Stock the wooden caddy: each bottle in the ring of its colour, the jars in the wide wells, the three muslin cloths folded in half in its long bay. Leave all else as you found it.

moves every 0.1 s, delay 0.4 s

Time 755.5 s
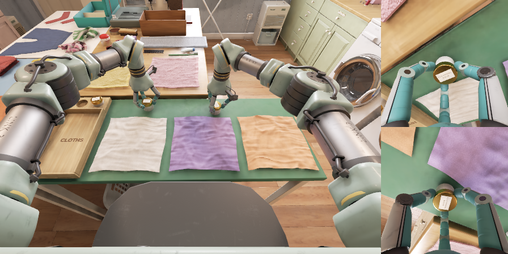C552 R531627378500600500400500500042t500472646i525515646m475515646e573562320 L453627384500600500600500500042t500530646i524486646m475486646e425556319 E500552

R507474500500493500500 L508472496500502500500
R510480501500490500500 L514476495500505500500
R513485501500487500500 L521480494500509501500
R513487501500486500500 L524482493500510501500
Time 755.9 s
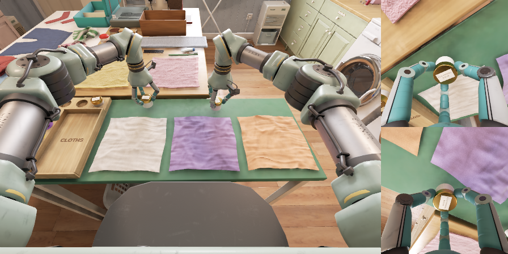C552 R531619378500600500400500499042t500472646i525515646m475515646e573557321 L453620383500600500600500500042t500530646i524486646m475486646e424551319 E500552

R513488501500486500500 L525485492500510501500
R511490501500488500500 L523487493500509500500
R509492501500491500500 L518490494500508500500
R506494500500493500500 L513492495
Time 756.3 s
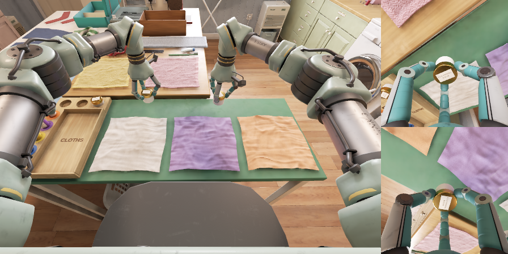C552 R534612379500600500401500490042t500472646i525515646m475515646e575553321 L457613383500600500600500496042t500530646i524486646m475486646e425546319 E500552

R504495500 L507495496500503500500
L503496497
hold
hold
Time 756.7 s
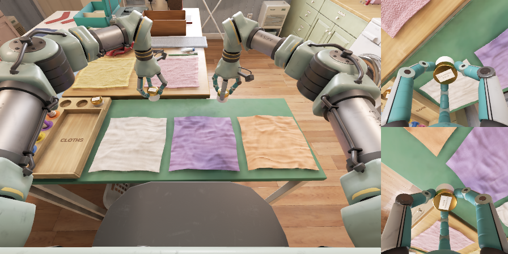C552 R537609380500600500403500476042t500472646i525515646m475515646e577550321 L464609381500600500599500486042t500530646i524486646m475486646e428544320 E500552

hold
hold
B500504500
B500512499
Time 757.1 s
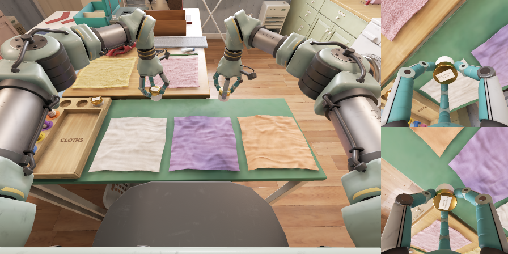C552 R538608380500600500404500473042t500472646i525515646m475515646e577549321 L466608381499600500599501483042t500530646i524486646m475486646e429543320 E500552

B499521498
B499530497
B499538497
Lt500486495m515509494 B499545497
B499551496
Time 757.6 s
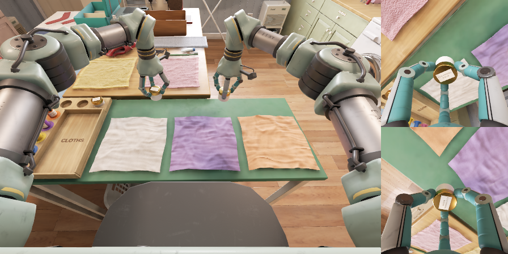C552 R537609380500600500404500473042t500472646i525515646m475515646e576549321 L465608381499600500599501483042t500530646i524486646m475486646e427543320 E500552

R500499498 B499557495
B499561495
B498565495
B498568495
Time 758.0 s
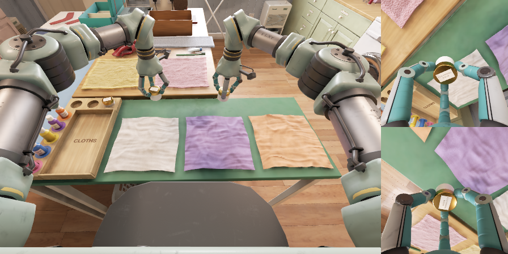C552 R537608380500600500404500472042t500472646i525515646m475515646e576549321 L465608381499600500599501483042t500530646i524486646m475486646e428543320 E500552

B498570494
B499570494
B499570494
B498568495
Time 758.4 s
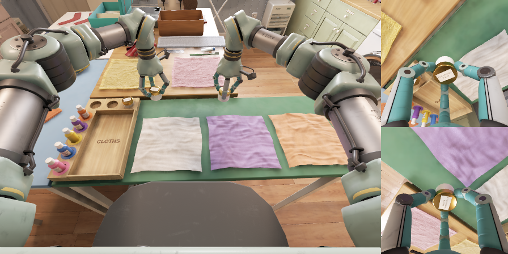C552 R538609380500600500404500473042t500472646i525515646m475515646e577549320 L465608381499600500599501483042t500530646i524486646m475486646e428543320 E500552

B498565495
B499560495
B499555495
B499550496
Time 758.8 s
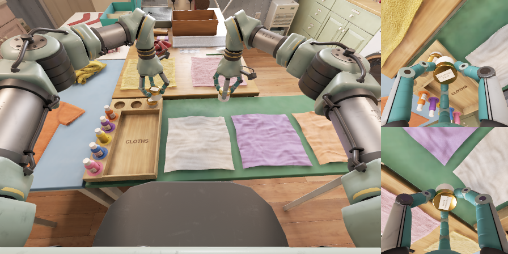C552 R538608380500600500404500473042t500472646i525515646m475515646e577549321 L466608381500600500599500483042t500530646i524486646m475486646e429543320 E500552

B499544497
B499536497
Rm516492493 B499528498
B499519499
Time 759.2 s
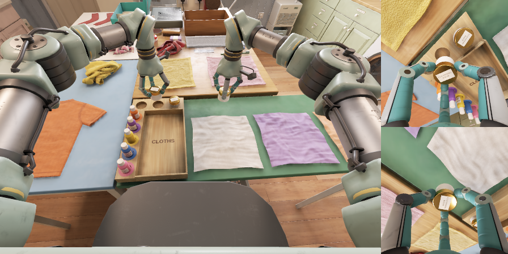C552 R538608380500600500404500473042t500472646i525515646m475515646e578549321 L466608381500600500599500483042t500530646i524485646m475486646e430543320 E500552

L503498498 B500511499
hold
hold
hold
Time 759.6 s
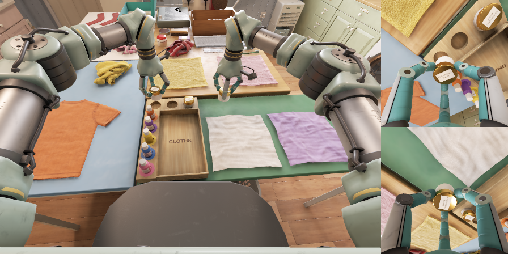C552 R539608380500600500404500473042t500472646i526515646m475515646e579549320 L466608381500600500599500483042t500530646i524485646m475486646e430543320 E500552

hold
hold
R499498498 L499501498
L499505499
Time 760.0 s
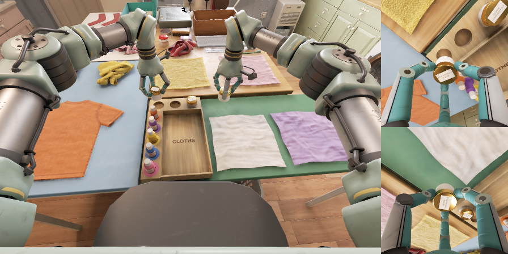C552 R538609380500600500404500473042t500472646i526514646m475515646e578549320 L466608381500600500599500483042t500530646i524485646m475486646e429543320 E500552

L500510500500501500500
Rm515490494 L500515501500501499500
L500518501
L499519500500501499500
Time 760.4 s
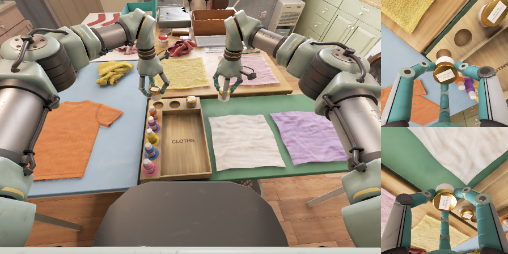C552 R538609380500600500404500473042t500472646i526514646m475515646e577549321 L466608381500600500599500483042t500530646i524485646m475486646e429543320 E500552

L500518499
L500516498
L500512498
L500508498
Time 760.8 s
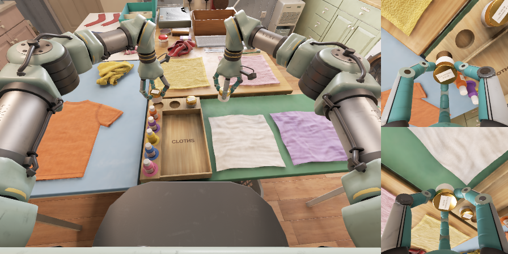C552 R538609380500600500404500473042t500472646i526514646m475515646e577549321 L465612381500600500598500482042t500530646i524485646m475486646e429546320 E500552

hold
hold
hold
hold
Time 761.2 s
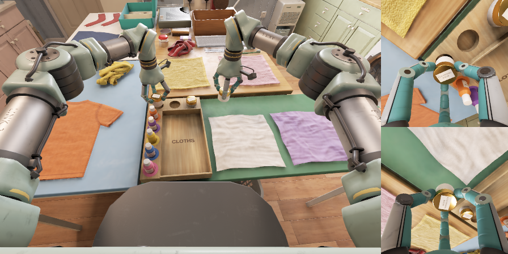C552 R538609380500600500404500473042t500472646i526514646m475515646e577549321 L465618381501600500598499481042t500530646i524485646m475486646e430549320 E500552

L500499499
L499500499
L499501499t499486495i484511493m515508495
L499502498
L500502498
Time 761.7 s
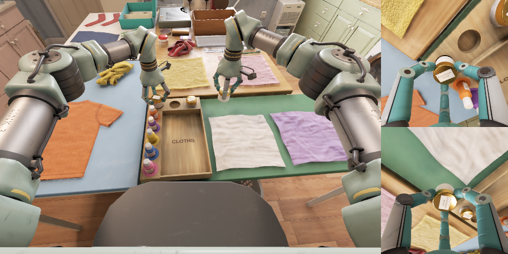C552 R538609380500600500404500473042t500472646i526514646m475515646e577549321 L465620381501600500598499481042t500530646i524485646m475486646e430550320 E500552

L500503498
L500503498
L500504498
hold
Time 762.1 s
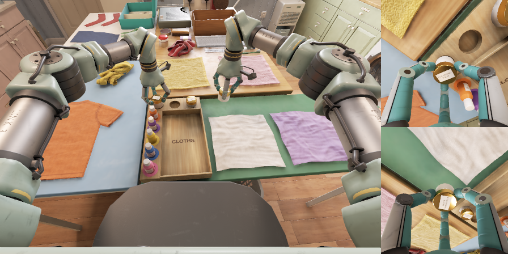C552 R538609380500600500404500473042t500472646i526514646m475515646e577549321 L465621382501600500598499481042t500530646i524486646m475486647e430551320 E500552

hold
hold
hold
L500500498
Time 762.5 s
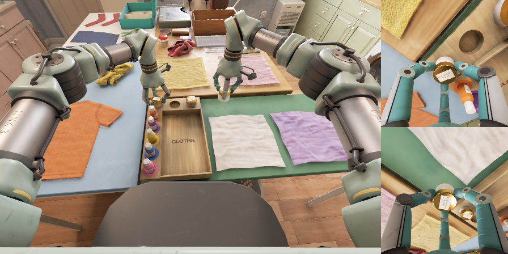C552 R538609380500600500404500473042t500472646i526514646m475515646e577549321 L465622382501600500598499481042t500530646i524486646m475486647e430552320 E500552

L500502498
L500504498
L500504498
L500504498
L500503498
hold
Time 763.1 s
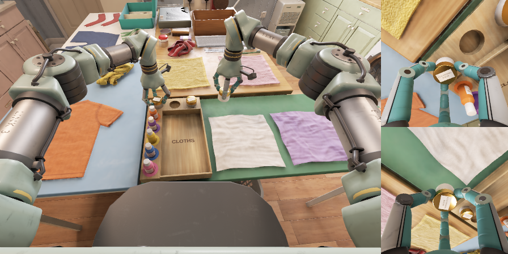C552 R538609380500600500404500473042t500472646i526514646m475515646e577549321 L465623382501600500598499481042t500530646i524486646m475486647e431552320 E500552

hold
hold
Lt500493497i492505497m508504497
Lt500499500i499500500m501500500
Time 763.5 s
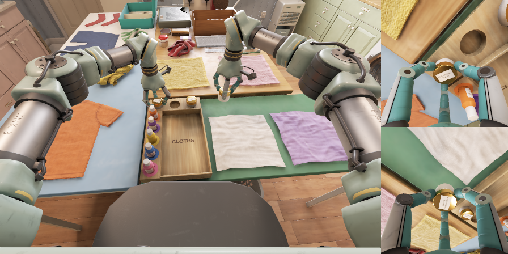C552 R538609380500600500404500473042t500472646i526514646m475515646e577549321 L465625382501600500598499481042t500530646i524486646m475486647e431554320 E500552

Lt500502500i501499500m499499500
Lt500503500i502499500m498499500
Lt500504500i503498500m497498500
Lt500507500i509495500m492496500
Lt500505500i508496500m493496500
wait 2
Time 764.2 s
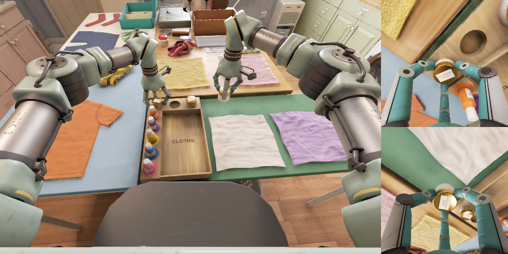C552 R538609380500600500404500473042t500472646i526514646m475515646e577549321 L465625382500600500598499481046t500533646i526484647m473485647e431554321 E500552

hold
hold
hold
L500490498
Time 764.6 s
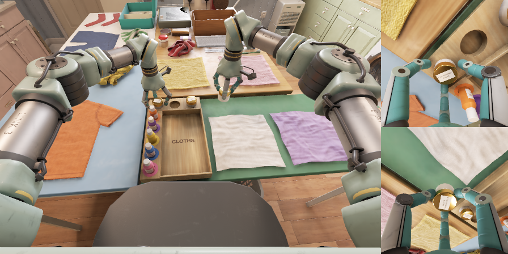C552 R538609380500600500404500473042t500472646i526514646m475515646e577549321 L465625382501600500598499481061t500539646i533480647m467481647e431554320 E500552

L500480498
L500464498
L500452497
L500443497
L501443495500501500500
L504456488500507500500
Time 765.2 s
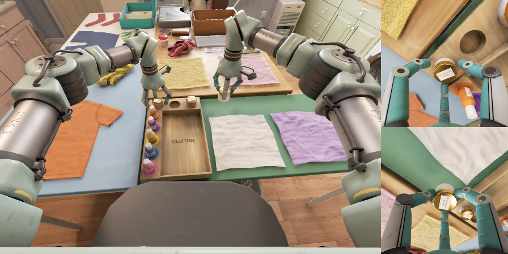C552 R538609380500600500404500473042t500472646i526514646m475515646e577549320 L465623382501600500598499481062t500539646i534480647m466480647e431552320 E500552

L507472480500513500500
L510486473499519500500
L512494469500522500500
L513497468500523500500
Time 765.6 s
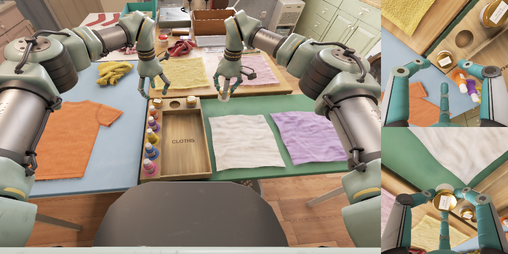C552 R538609380500600500404500473042t500472646i526514646m475515646e577549321 L465607382501600500598499481062t500539646i534480647m466480647e429542320 E500552

L513499467500523500500
L513499467500523500500
L513500466499523500500
L513499466499523500500
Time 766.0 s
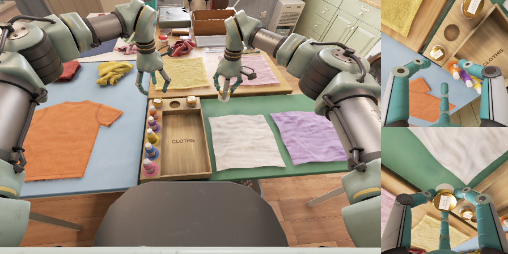C552 R538609380500600500404500473042t500472646i526514646m475515646e577549321 L468601375500600500594499465062t500539646i534480647m466480647e425537318 E500552

L513499467500524500500e495502499
L513499467500524500500
L514500467500524500500
L513500467500523500500
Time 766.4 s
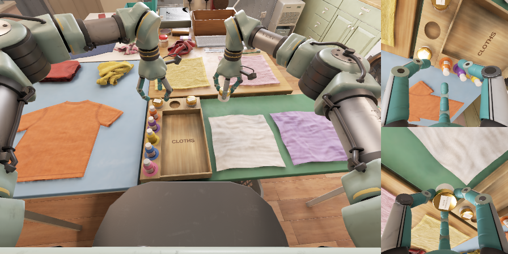C552 R538609380500600500404500473042t500472646i526514646m475515646e577549321 L472601365500600500582500442062t500539646i534480647m466480647e420536317 E500552

L513499467500523500500
L513499467500523500500
L513499467500523500500
L513499467500523500500
